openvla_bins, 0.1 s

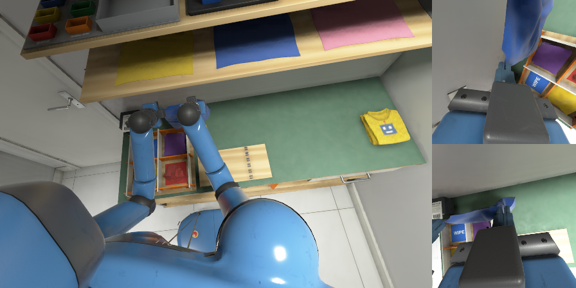R -88 -170 863, 1 -33 94, 99 -14 -6, 3. L -247 -147 872, 2 -34 94, 14 93 33, 2. Base. Camera 1044, -11 -38 -92

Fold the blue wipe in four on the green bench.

128 128 128 128 128 128 16 128 128 128 128 128 128 0 128 106 128
